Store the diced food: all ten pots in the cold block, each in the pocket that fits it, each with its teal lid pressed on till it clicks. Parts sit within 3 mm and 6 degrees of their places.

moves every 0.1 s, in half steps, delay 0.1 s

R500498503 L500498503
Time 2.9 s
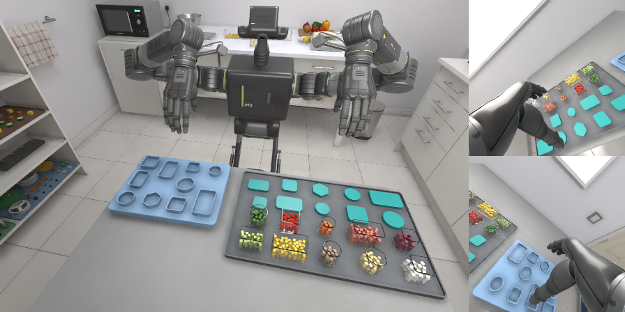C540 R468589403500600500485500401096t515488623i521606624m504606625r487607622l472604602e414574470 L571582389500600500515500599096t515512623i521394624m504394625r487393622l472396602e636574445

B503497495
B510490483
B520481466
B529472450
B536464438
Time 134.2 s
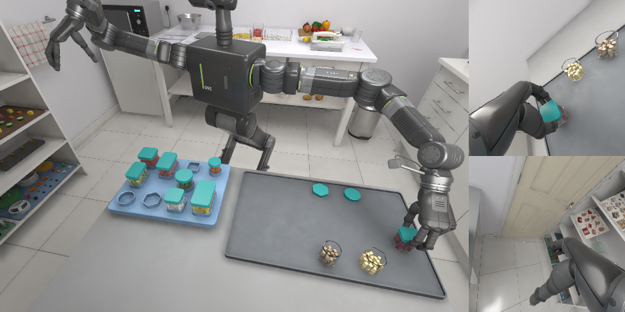C540 R367567454500600500423500436096t515488623i521606624m504606625r487607622l472604602e361564529 L621643341500600499519501598040t516481624i524427626m507427625r490457556l478458551e614582439

hold
L500516500
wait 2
L500504500
L499488501
L492456500501502501500
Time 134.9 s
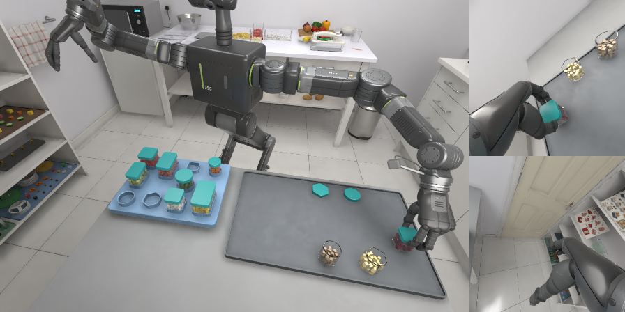C540 R367567454500600500423500436096t515488623i521606624m504606625r487607622l472604602e361564529 L621643341500600500519500598040t516481624i524427626m507427625r490457556l478458551e614582439

L477422502500506500500
L445400509500514500500
L413396514500520500500e504496513
L385404519500528500500e503502509
L371420522500532500500
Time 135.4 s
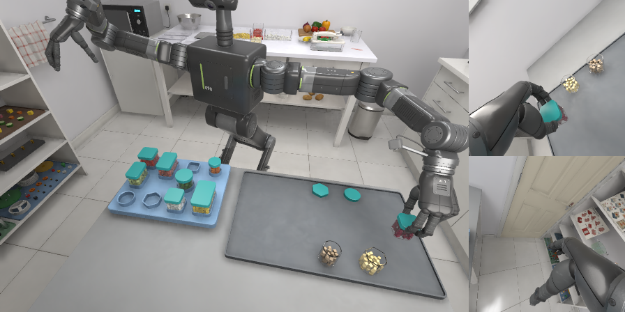C540 R367567454500600500423500436096t515488623i521606624m504606625r487607622l472604602e361564529 L609623343500600500529500596040t516481624i524427626m507427625r490457556l478458551e615580442

L364448526500534500500t502464488
L364476529501534501500
L365494533501534501500
L368498536501534501500
L369498540500534500500
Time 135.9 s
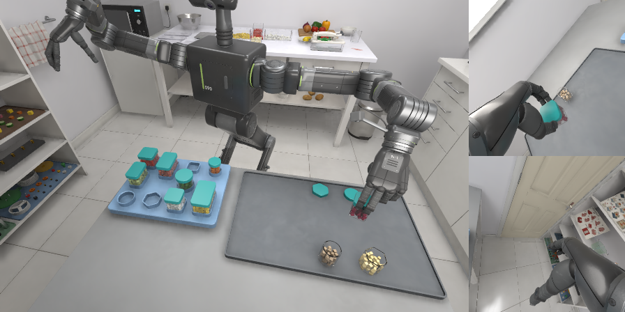C540 R368567454500600500423500436096t515488623i521606624m504606625r487607622l472604602e361564529 L576615350500600500555500583040t515481624i524427626m507427625r490457556l478458551e614580440

L371498541500534500500
L372498546501532501500
L375498549501532501500
L375498551501534501500
L377498554500534500500
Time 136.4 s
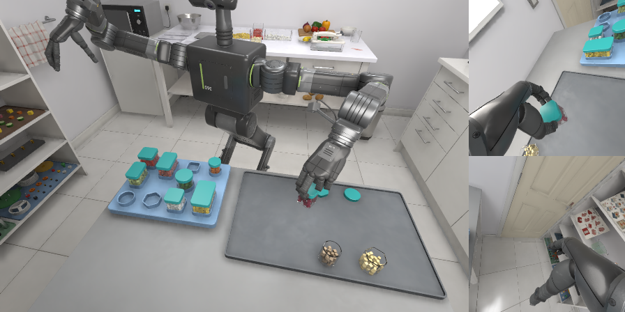C540 R367567454500600500423500436096t515488623i521606624m504606625r487607622l472604602e361564529 L544614361500600500577500564040t515481624i524427626m507427625r490457556l478458551e611580432

L379500559501534501500
L380498560501534501500
L383498563501534501500
L383498569500534500500
L386500571500534500500e445506428
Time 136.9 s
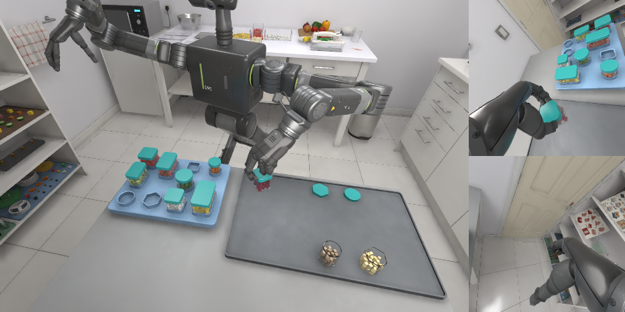C540 R367567454500600500423500436096t515488623i521606624m504606625r487607622l472604602e361564529 L514614375500600500592500539040t515481624i524427626m507427625r490457556l478458551e602583417

L387498573500534500500e436502428
L388496574499532501500e428500428
L391500580501532501500
L391506586501534501500
L394512586501534501500
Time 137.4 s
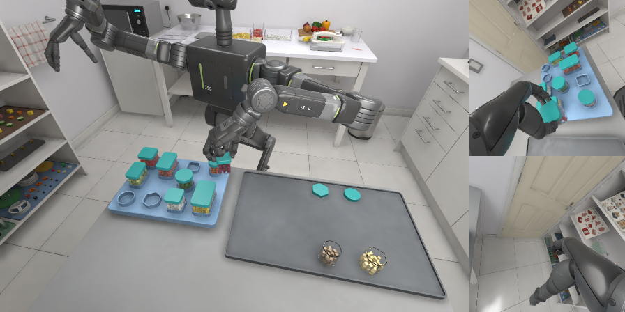C540 R367567454500600500423500436096t515488623i521606624m504606625r487607622l472604602e361564529 L486615394501600500599499511040t515481624i524427626m507427625r490457556l478458551e583584399

L397532586501532501500
L407554582500530500500e399522453
L427568571499526501500e417528469
L448568553499518501500
L474550528500510503500
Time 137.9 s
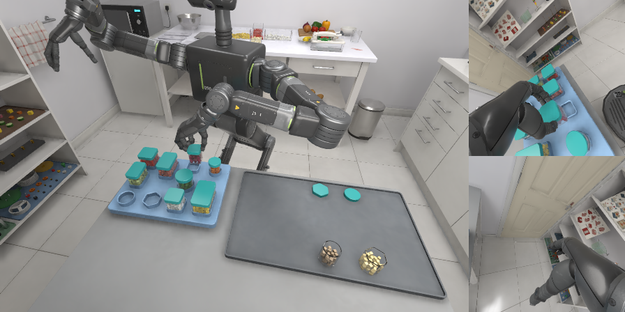C540 R367567454500600500423500436096t515488623i521606624m504606625r487607622l472604602e361564529 L463626413501600500599499486040t515481624i524427626m507427625r490457556l478458551e560590388

L491528511
L501510501
hold
hold
hold
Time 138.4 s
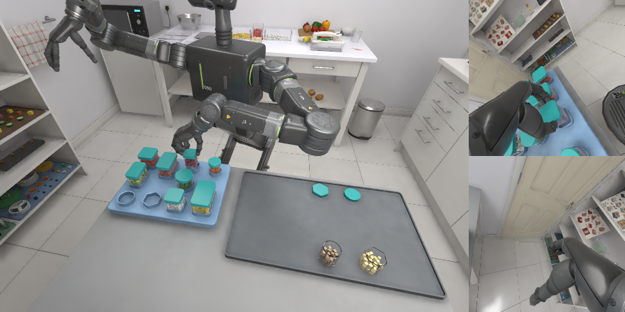C540 R367567454500600500423500436096t515488623i521606624m504606625r487607622l472604602e361564529 L461632416500600500599500483040t515481624i524427626m507427625r490457556l478458551e559592388

hold
hold
L506500500t504464488i497520494m499517495
L507500502
hold
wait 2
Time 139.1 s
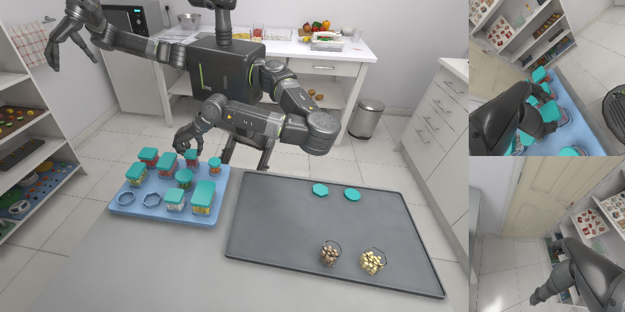C540 R367567454500600500423500436096t515488623i521606624m504606625r487607622l472604602e361564529 L461632416500600500599500483040t516481624i523427625m507427625r490457556l478458551e559593388

hold
L503504500
L504508499500498500500
L504510499
L501510499
L501510501
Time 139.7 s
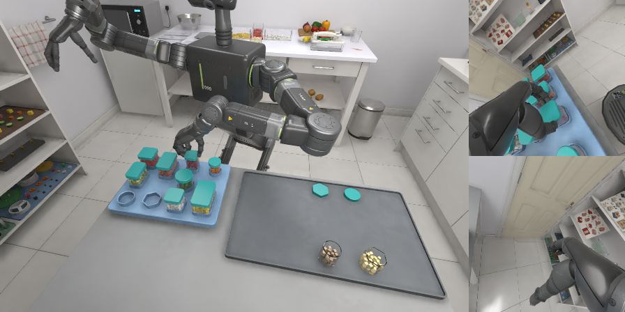C540 R367567454500600500423500436096t515488623i521606624m504606625r487607622l472604602e361564529 L462634416500600500599500484040t516481624i523427625m507427625r490457556l478458551e560594388

L501510501
L503510500
L503510500
L503510500
L503510500
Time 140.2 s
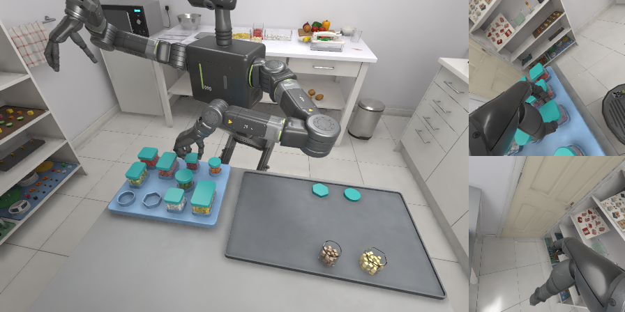C540 R367568454500600500423500436096t515488623i521606624m504606625r487607622l472604602e361564529 L461637416500600500599500484040t516481624i523427625m507427625r490457556l478458551e560595389

hold
hold
Lt503468490i498518495m499515495
L501498499t501485497i499508498m499507498
Lt500501500i500499500m500500501
Lt500501500m500499500
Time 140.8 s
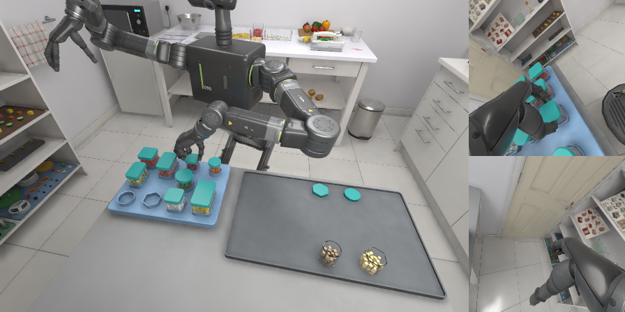C540 R367568454500600500423500436096t515488623i521606624m504606625r487607622l472604602e361564529 L461638416500600500599500484042t516483624i523426625m507426626r490457556l478458551e560595389

L501498501t500501500i500499500m501498500
L501496501t500501500i500498500m500498499
L503486500t500503500i500496500m500496500
L506472497t500509500i500491500m500492500r500502504l500502504
L520460486t500510500i500489500m500490500r500501504l500501503
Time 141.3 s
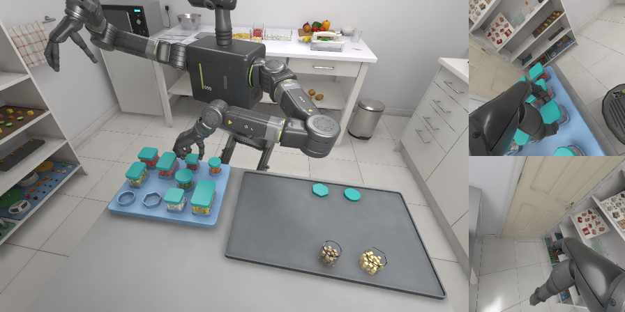C540 R367568454500600500423500436096t515488623i521606624m504606625r487607622l472604602e361564529 L462635415500600500599500484052t516487625i523420625m507421626r490457556l478459552e560594389

L540458472t499507500i500493500r500502507l501502506
L570472452t499502500m499496500r500501504l501500503
L595488437500502500500r500500503l500500503
L612498431r500500502l500500502
L617498434r500500502
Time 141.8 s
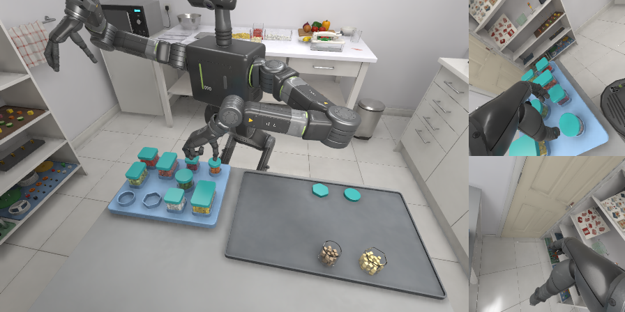C540 R367567454500600500423500436096t515488623i521606624m504606625r487607622l472604602e361564529 L479630404500600500599500483065t515493625i523413625m506413625r490459563l478460557e580590397

L621498441r500500502
L620498448r500500502l501500501
L623500454501502499500
L622500460r500501501
L622498468
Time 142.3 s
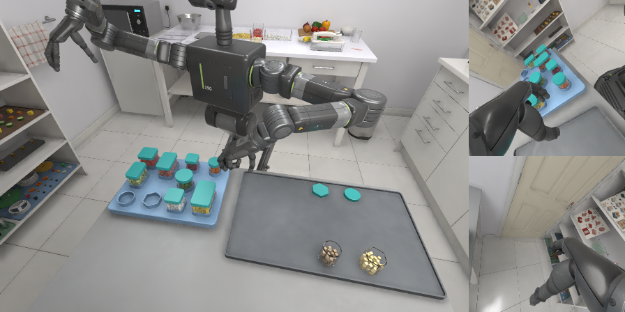C540 R367567454500600500423500436096t515488623i521606624m504606625r487607622l472604602e361564529 L510630391499600500598501482065t515493625i523413625m506413625r490459566l479460559e602585417

L624498475
L626498481e548478582
L628500488500502497500e541480583
L629500495e534482581
L630502502e527482577
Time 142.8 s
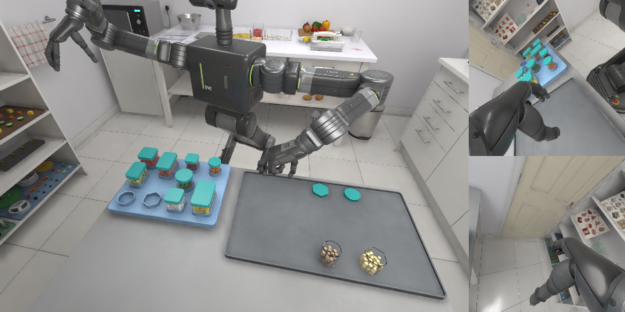C540 R367567454500600500423500436096t515488623i521606624m504606625r487607622l472604602e361564529 L542630387500600500598500482065t515493625i523413625m506413625r490460566l479460559e614578438

L631502510e521484574
L628508515500502500500e517488570
L618526519
L600540520
L568538515
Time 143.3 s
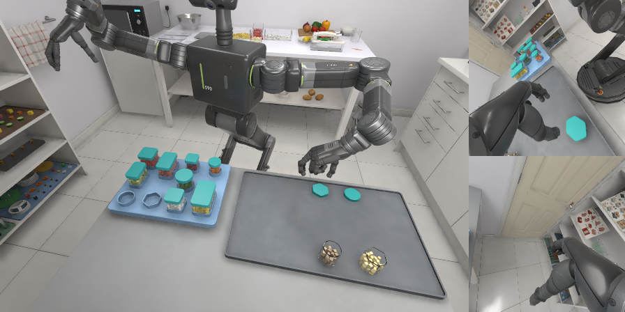C540 R368567454500600500423500436096t515488623i521606624m504606625r487607622l472604602e361564529 L572635391499600500598501481065t515493625i523413625m506413625r490460566l479460559e618576455

L537526509
L511512503
hold
hold
hold
hold
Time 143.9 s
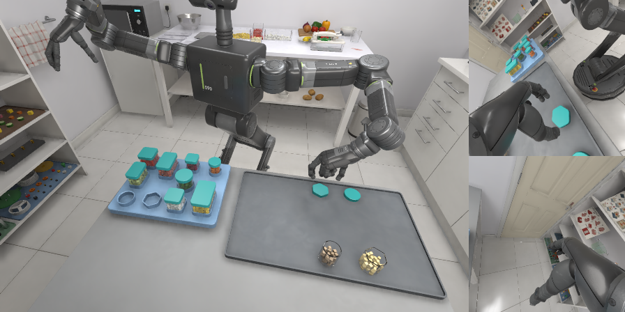C540 R368567454500600500423500436096t515488623i521606624m504606625r487607622l472604602e361564529 L577638393500600500598500481065t515493625i523413625m506413625r490460566l479460559e618575457

hold
L494498497
hold
L494498497
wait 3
L499516499
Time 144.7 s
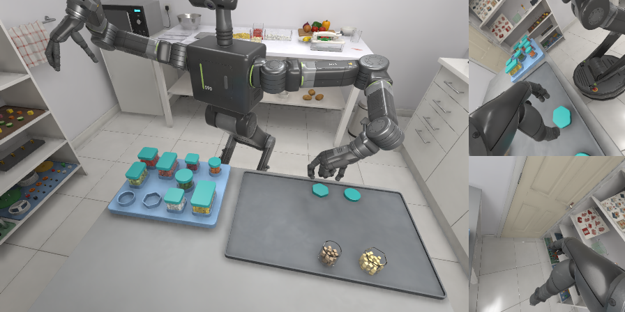C540 R368567454500600500423500436096t515488623i521606624m504606625r487607622l472604602e361564529 L576638392500600500598500481065t515493625i523413625m506413625r490460566l479460559e618575456

L499536499
L499554499
L499558499
L500554500
L499542501
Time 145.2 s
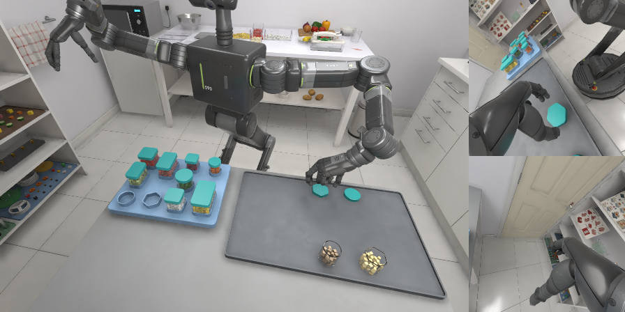C540 R368567454500600500423500436096t515488623i521606624m504606625r487607622l472604602e361564529 L577649392500600500598500481065t515493625i523413625m506413625r490460566l479460559e617577453

L497526500
L499514499
hold
hold
hold
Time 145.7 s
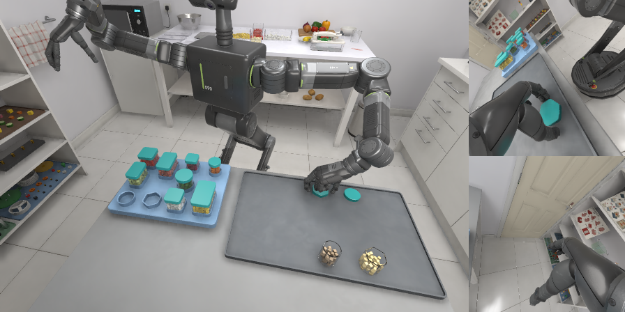C540 R368567454500600500423500436096t515488623i521606624m504606625r487607622l472604602e361564529 L577654392500600500598500481065t515493625i523413625m506413625r490460566l479460559e617577452

Lt500496500i500505500m500505500
hold
Lt500496500i500505500m500505500
Lt500496500i500505500m500505500
Lt500496500i500505500m500505500
Lt500496500i500505500m500505500
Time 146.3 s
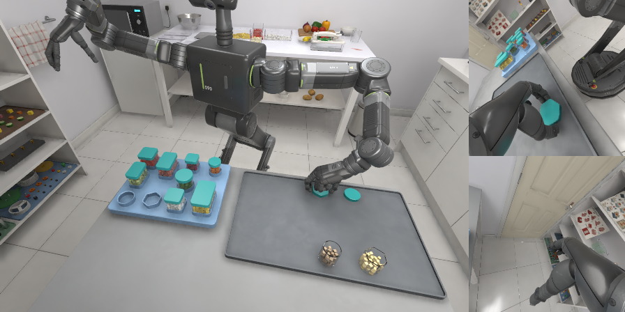C540 R368567454500600500423500436096t515488623i521606624m504606625r487607622l472604602e361564529 L577654392500600500598500481053t515488625i523420625m506419625r490460566l479460559e617577452

Lt500501500i500505500m500505500
Lt500500499i500501500m500501500
Lt501486498i500506499m500506498r500500499
Lt502471495i499511498m500511497r500500497l500500497
Lt503462491i498517496m500516495
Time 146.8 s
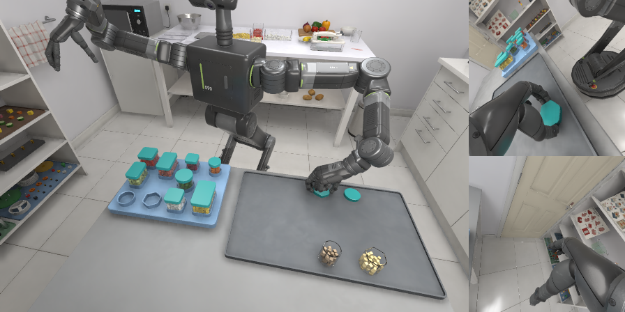C540 R368567454500600500423500436096t515488623i521606624m504606625r487607622l472604602e361564529 L577654392500600500598500481049t515487624i524424625m506423625r490460566l479460559e617577452

Lt503464491r500500497
L497494500t503463490i498520496m499518495r500500497l501499498
L497484500l501499498
L499464496500498500500r500500497l501499498
L500440486501494499500r500499497l500500498
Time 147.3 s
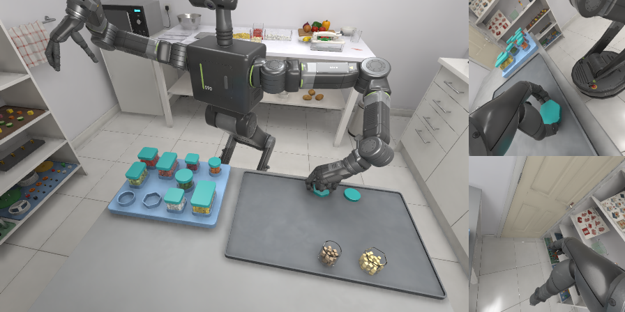C540 R368567454500600500423500436096t515488623i521606624m504606625r487607622l472604602e361564529 L577653392500600500598500481047t515486624i523424626m506424625r490460561l479459555e617577453

L505426465500484500500
L511428439500472500500r500499497l500500498
L516444413500462500500
L520470394501454499500
L521488386501450499500r500499499l500499499
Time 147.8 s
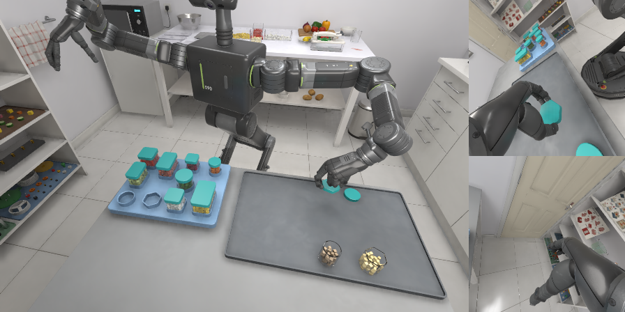C540 R368567454500600500423500436096t515488623i521606624m504606625r487607622l472604602e361564529 L579637379500600500600500502047t515486624i523424626m506424625r490459557l479459552e616577448

L522498382499448499500
L522498382499446499500
L522500382499446499500r500499499
L522498382499446499500
L523500383499446499500
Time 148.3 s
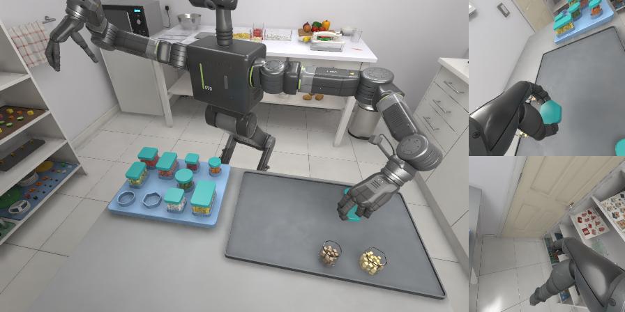C540 R368567454500600500423500436096t515488623i521606624m504606625r487607622l472604602e361564529 L586636350499600501589500546047t515486624i523424626m506424625r490458556l478458551e611580431

L520500391499450499500
L517500406497458497500
L513498432497470497500
L508496459497480497500
L502498482
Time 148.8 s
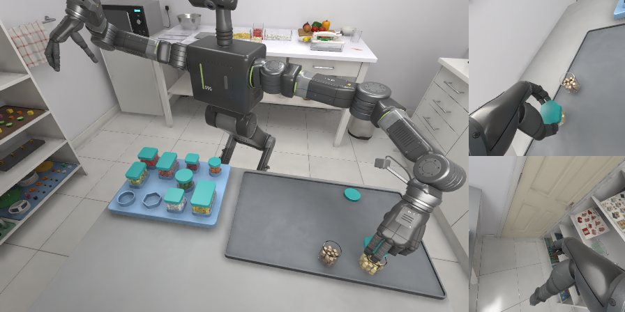C540 R367567453500600500423500436096t515488623i521606624m504606625r487607622l472604602e361564529 L590637327499600501568500574047t515486624i523424626m506424625r490458556l478458551e603585419

hold
L500498500
hold
hold
hold
hold
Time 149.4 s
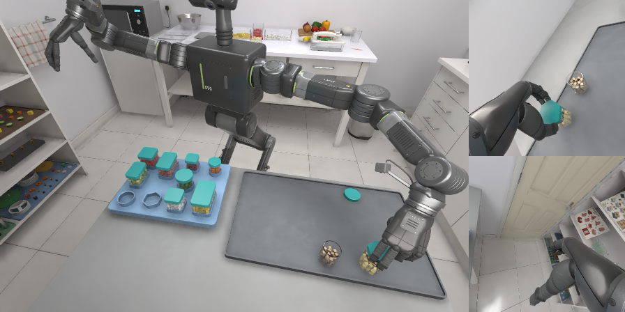C540 R368567454500600500423500436096t515488623i521606624m504606625r487607622l472604602e361564529 L591637326500600500566500575047t515486624i523424626m506424625r490458556l478458551e603585418

hold
L499496504
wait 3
L497498500
L497502500500498500500
L497508500
L497510500t502463490
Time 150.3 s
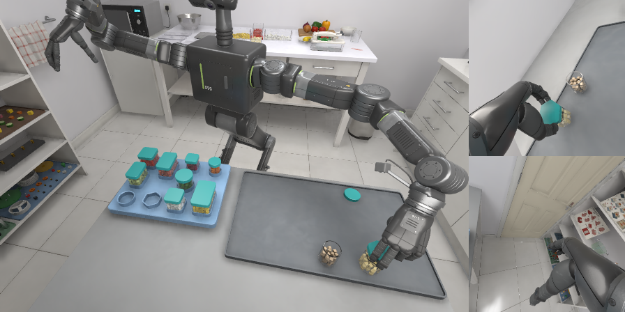C540 R368567453500600500423500436096t515488623i521606624m504606625r487607622l472604602e361564529 L591637326500600500565500576047t515486624i523424626m506424625r490458556l478458551e603585419

L497510500
L497508500
L499510501
L499510501
L499510501
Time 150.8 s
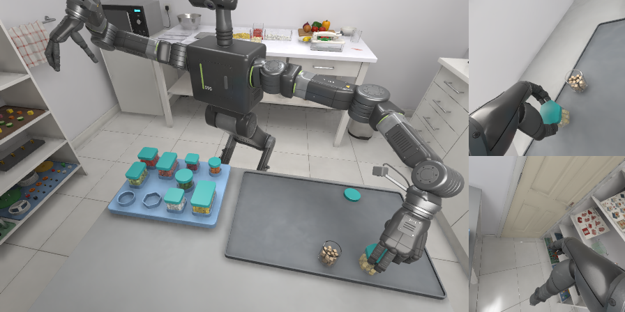C540 R368567453500600500423500436096t515488623i521606624m504606625r487607622l472604602e361564529 L591640326500600500565500576047t514486624i523424626m506424625r490458556l478458551e603585418

L499510501
L499510501
L499510501
L499510501
L499516501
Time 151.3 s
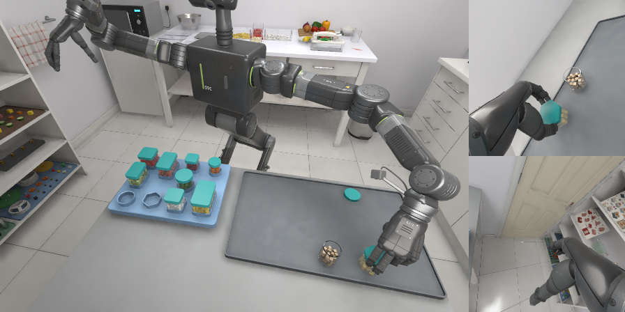C540 R367567454500600500423500436096t515488623i521606624m504606625r487607622l472604602e361564529 L591642326500600500565500576047t514486624i523424626m506423625r490458556l478458551e603585418

L499520501
hold
hold
L500518500
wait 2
L500506500t505463490
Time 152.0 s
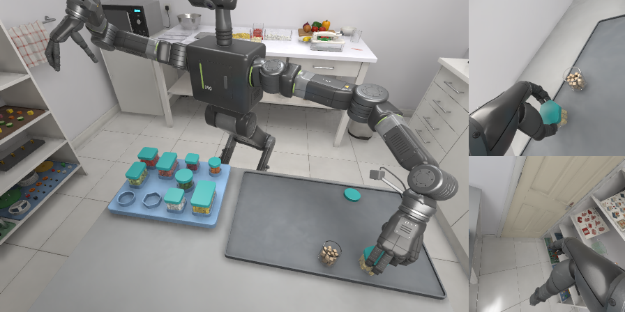C540 R367567454500600500423500436096t515488623i521606624m504606625r487607622l472604602e361564529 L590643326500600499565501576047t513486624i523424625m506423625r490458556l478458551e603586418

L500492500
L493462501
L483426505
L454400516
L426398527
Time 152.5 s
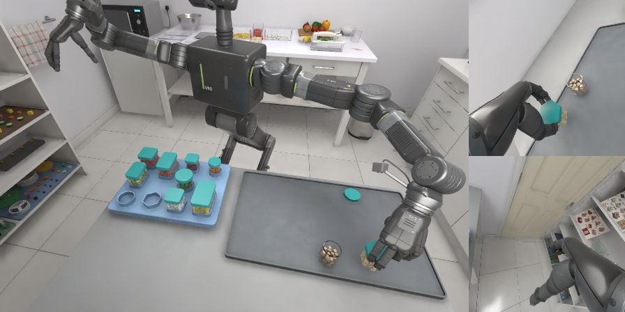C540 R368567453500600500423500436096t515488623i521606624m504606625r487607622l472604602e361564529 L587632327500600500565500576047t514486624i523424626m506424625r490458556l478458551e605584420

L398404535
L383418537
L375444540
L373470541501498501500
L372490543
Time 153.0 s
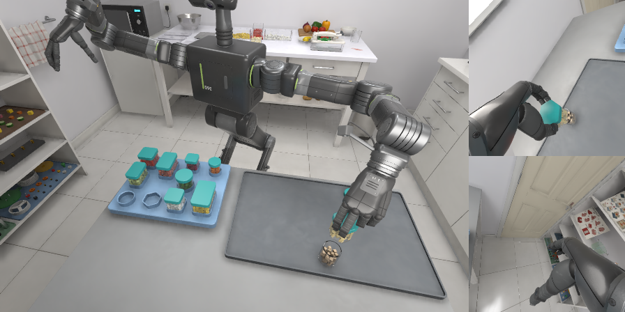C540 R367567454500600500423500436096t515488623i521606624m504606625r487607622l472604602e361564529 L559615336501600500565500576047t515486624i523424626m506424625r490458556l478458551e606582422

L373496541
L373498541
L373498541
L373498541e465502456
L373498541e459498448
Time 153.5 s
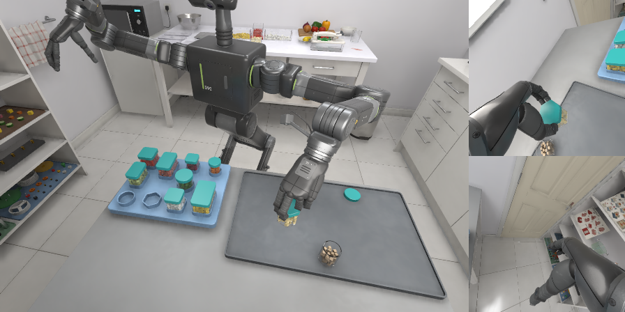C540 R367567454500600500423500436096t515488623i521606624m504606625r487607622l472604602e361564529 L528615346500600500565500576047t515486624i523424626m506424625r490458556l478458551e600584414

L373498541
L375500543500498500500
L373496541
L376498542
L376498542
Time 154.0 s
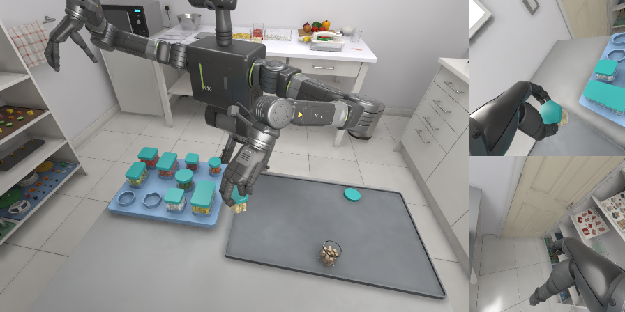C540 R367567453500600500423500436096t515488623i521606624m504606625r487607622l472604602e361564529 L496615356500600500564500577047t515486624i523424626m506424625r490458556l478458551e584584400

L376498542
L375498543
L375498543e391492456
L376498542
L375498543499498501500
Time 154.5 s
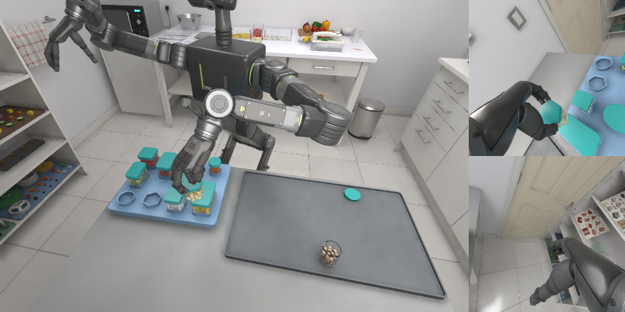C540 R367567453500600500423500436096t515488623i521606624m504606625r487607622l472604602e361564529 L465615366500600501564499577047t515486624i523424626m506424625r490458556l478458551e558584387

L378506543
L379512542
L395536535e395508498
L410556531
L443568522
